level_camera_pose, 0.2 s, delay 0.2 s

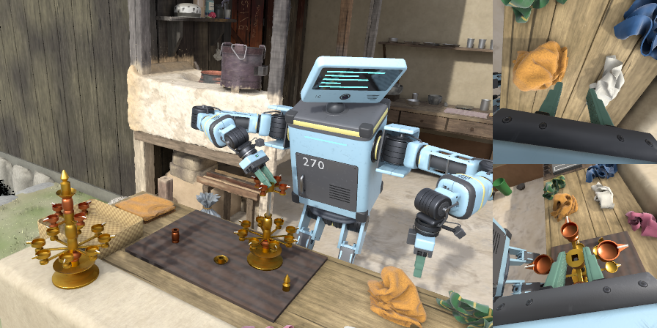R 112 559 1340, 62 68 -40, -54 0 -84, 28. L 530 663 995, 1 100 0, -42 1 -91, 43. Base. Camera 900, 2 34 94, 100 -5 0
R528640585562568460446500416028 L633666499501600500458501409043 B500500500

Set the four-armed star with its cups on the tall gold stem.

R528642585562568460446500416000
